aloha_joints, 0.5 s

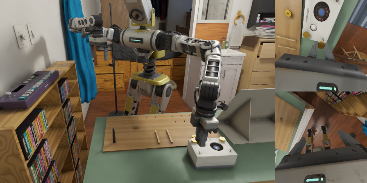R joints 110 41 -86 123 -68 96 -96, 321 -118 327, 0 0 -100, 0 -100 0, 110. L joints 92 68 -114 54 -76 73 121, 436 585 122, -1 -1 -100, 68 73 -1, 22. Torso joints 422. Base. Camera 1013 748 569, -71 -58 -40, -63 78 0
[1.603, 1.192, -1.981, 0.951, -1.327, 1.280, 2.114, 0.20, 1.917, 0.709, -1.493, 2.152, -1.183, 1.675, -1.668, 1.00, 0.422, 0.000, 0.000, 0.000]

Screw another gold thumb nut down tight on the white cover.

[1.573, 1.164, -1.978, 0.889, -1.308, 1.265, 2.140, 0.14, 1.917, 0.709, -1.493, 2.152, -1.183, 1.675, -1.668, 1.00, 0.422, 0.000, 0.000, 0.000]
